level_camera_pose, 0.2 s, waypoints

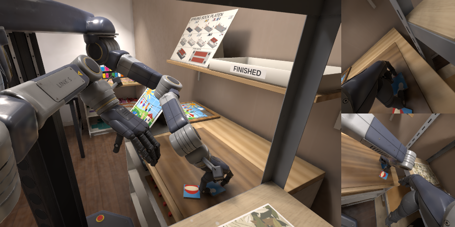R -91 283 400, 0 100 0, 97 0 -26, 96, tips 15 -12 123, 21 106 124, 4 106 125, -13 107 122, -28 104 102. L 150 448 435, 0 100 1, -90 0 -44, 29, tips 15 -16 109, 16 -77 108, 6 -44 71, -10 -40 63, -21 -39 57. Base. Camera 458, 0 39 92, 100 -1 0
R477571350500600500597500474096t500500500i500500500m500500500r500500500l500500500 L537612359500600501410500456029t500500500i500500500m500500500r500500500l500500500 B500500500

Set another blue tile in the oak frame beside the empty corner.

L537610359500600501410500456013t500497499i501504499m500500497r500500497l501500498
